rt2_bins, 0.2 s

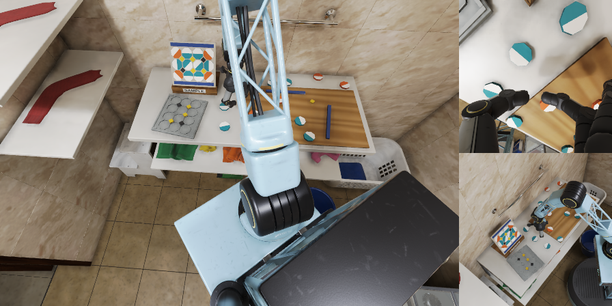R 571 -255 69, -8 -5 -100, 9 -99 5, 20, tips 0 -23 157, 30 124 157, 0 20 160, -30 125 157. Camera -5 167 854, 40 -26 -88, -55 -84 0

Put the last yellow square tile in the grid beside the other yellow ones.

0 109 89 128 127 125 134 221 128 128 128 128 128 128 128 128 128 128 128 128
